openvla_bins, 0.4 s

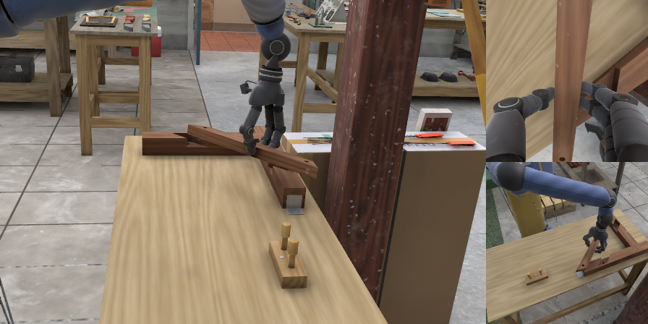R 41 -40 1497, -15 95 26, 64 -11 76, 37, tips 0 -30 175, 15 30 177, -15 30 177. Base. Camera 644, 6 -93 -37

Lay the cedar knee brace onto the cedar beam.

104 101 196 128 115 128 38 128 128 128 128 128 128 128 128 128 128 128 128
